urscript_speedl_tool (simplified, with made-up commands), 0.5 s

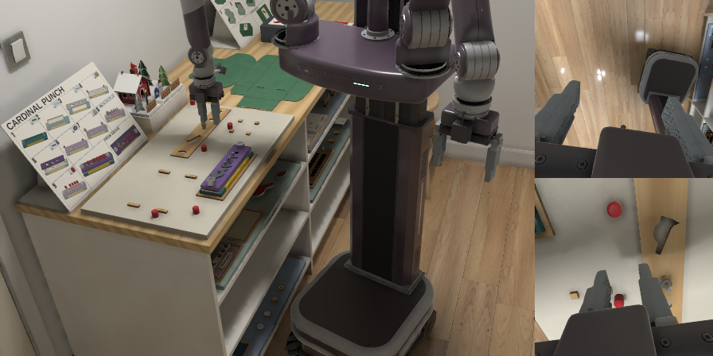R -250 953 1743, 0 100 0, -93 0 36, 34. L 334 708 1037, 0 100 0, -80 0 60, 94. Base. Camera 1048, -4 56 83, 100 7 0

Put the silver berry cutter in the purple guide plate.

right: speedl(in_tool([-0.092, 0.095, 0.036, 0.00, 0.00, -0.01]), a=5)
right: rq_move(164)
left: speedl(in_tool([-0.001, 0.001, -0.001, 0.00, 0.00, 0.00]), a=5)
left: rq_move(0)
set_base([0.000, 0.000, 0.000])
